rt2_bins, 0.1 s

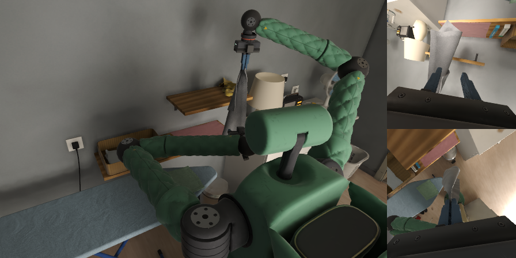R 636 -323 602, 0 0 -100, -35 -94 0, 3. L 504 -209 335, 86 -42 -30, 44 90 0, 46. Base. Camera -254 501 975, 72 -45 -53, -50 -86 4

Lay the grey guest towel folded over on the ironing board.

0 128 128 128 128 128 128 255 132 125 132 129 127 131 155 128 128 128
